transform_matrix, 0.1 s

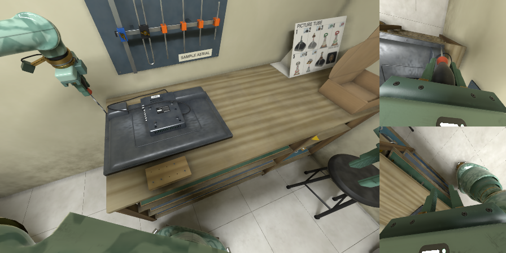R 355 -328 968, -1 1 -100, -100 0 1, 30. L 538 501 920, 16 13 -98, 85 49 20, 35. Base. Head 11 53. Camera 183 15 1262, 59 12 -80, 20 -98 0
right matrix: 0.002 -1.000 -0.005 0.355 -1.000 -0.002 0.007 -0.328 -0.007 0.005 -1.000 0.968; gripper: 0.030
left matrix: -0.509 0.846 0.156 0.538 0.860 0.493 0.131 0.501 0.034 0.200 -0.979 0.920; gripper: 0.035
base: 0.000 0.000 0.000
head: 0.200 0.921

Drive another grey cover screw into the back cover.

right matrix: 0.002 -1.000 -0.006 0.355 -1.000 -0.002 0.007 -0.328 -0.007 0.006 -1.000 0.968
left matrix: -0.509 0.846 0.157 0.538 0.860 0.493 0.131 0.501 0.034 0.202 -0.979 0.919; gripper: 0.000
